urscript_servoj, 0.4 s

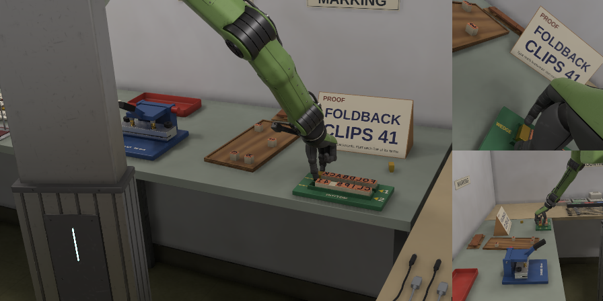R joints -41 47 64 7 63, 160 -562 43, 1 -2 -100, 93 -38 1, 15, tips 15 25 125, 15 68 126, 7 43 74, -10 40 66. Torso joints 923. Base. Camera -1414 -580 813, 90 15 -41, 14 -99 -6
servoj([-0.7159, 0.8283, 1.1148, 0.1143, 1.0977])
rq_move(214)
set_thumb([0.015, 0.025, 0.125])
set_index([0.015, 0.068, 0.126])
set_middle([0.007, 0.043, 0.074])
set_ring([-0.010, 0.040, 0.066])
set_torso([0.923])
set_base([0.000, 0.000, 0.0000])

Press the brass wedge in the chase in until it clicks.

servoj([-0.7083, 0.8237, 1.1029, 0.1195, 1.0902])
rq_move(236)
set_thumb([0.015, 0.031, 0.125])
set_index([0.015, 0.062, 0.126])
set_ring([-0.010, 0.040, 0.065])
set_base([0.000, 0.000, 0.0006])
